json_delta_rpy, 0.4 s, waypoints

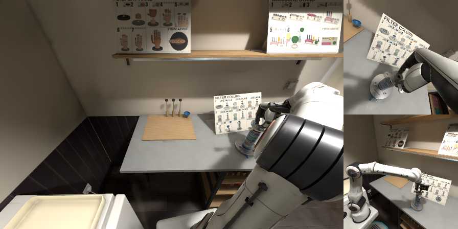R 453 -458 1114, 2 -1 -100, 95 -31 3, 12, tips 22 43 177, 22 89 178, 10 64 89, -15 60 80, -31 59 73. Base. Camera 28 140 1553, 81 -14 -57, -17 -99 0

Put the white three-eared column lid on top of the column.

{"arm": {"position": {"x": 2.1, "y": 1.9, "z": -9.9}, "rotation": {"roll": 0.0, "pitch": 0.0, "yaw": 0.5}, "grip": 0.00, "thumb": {"thumb_x": 0.9, "thumb_y": 12.1, "thumb_z": -3.0}, "index": {"index_x": 1.7, "index_y": -12.5, "index_z": -3.4}, "middle": {"middle_x": 0.0, "middle_y": 0.0, "middle_z": -0.1}, "ring": {"ring_x": -0.2, "ring_y": -0.3, "ring_z": 0.2}, "little": {"little_x": 0.7, "little_y": -0.4, "little_z": -0.1}}}
